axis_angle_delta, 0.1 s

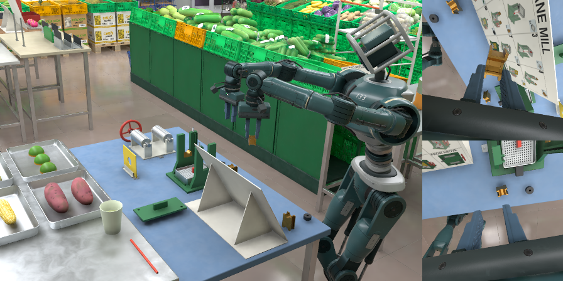R 614 -90 1163, 1 1 -100, 51 -86 0, 31. L 578 192 1203, 1 0 -100, 99 -12 1, 24. Base. Camera 925 1738 1861, -12 -91 -40, -99 11 3

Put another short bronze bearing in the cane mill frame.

right position: 0.0 0.0 0.0
left position: 0.0 0.0 0.0; rotation: 0.95 -0.22 -0.22 0.1; gripper: 0.0
base: 1.2 -3.6 1.9
